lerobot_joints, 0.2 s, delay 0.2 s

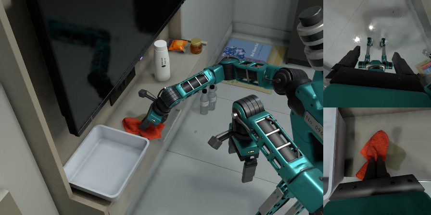R joints 25 66 -25 100 40 -75 -122, 501 -486 822, 47 -33 -82, -59 -81 0, 8. L joints 116 15 -83 95 117 -100 -104, 363 -1 1075, 0 -1 -100, -14 -99 1, 93. Torso joints 119. Camera 766 567 1946, -23 -69 -69, -93 36 -5
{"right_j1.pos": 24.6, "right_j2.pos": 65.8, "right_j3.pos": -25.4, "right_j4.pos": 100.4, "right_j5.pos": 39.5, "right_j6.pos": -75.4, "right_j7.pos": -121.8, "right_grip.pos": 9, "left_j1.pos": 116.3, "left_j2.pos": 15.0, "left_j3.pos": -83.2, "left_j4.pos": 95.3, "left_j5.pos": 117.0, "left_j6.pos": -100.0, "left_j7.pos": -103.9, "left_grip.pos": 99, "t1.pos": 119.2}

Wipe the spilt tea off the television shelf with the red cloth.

{"right_j1.pos": 9.6, "right_j2.pos": 80.7, "right_j3.pos": -20.2, "right_j4.pos": 103.5, "right_j5.pos": 47.3, "right_j6.pos": -64.2, "right_j7.pos": -115.5, "right_grip.pos": 5, "left_j1.pos": 116.3, "left_j2.pos": 14.9, "left_j3.pos": -83.2, "left_j4.pos": 95.2, "left_j5.pos": 117.0, "left_j6.pos": -100.0, "left_j7.pos": -103.9, "left_grip.pos": 99, "t1.pos": 119.1}
